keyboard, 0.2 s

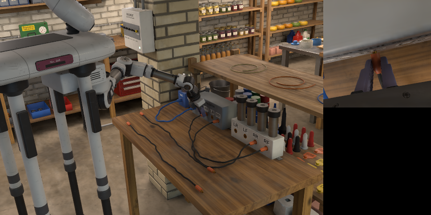R 185 806 1844, 35 91 20, 45 2 -89, 15. Base. Camera 858, -2 38 93, 100 6 0

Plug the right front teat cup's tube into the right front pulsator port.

> d6 w3 x15
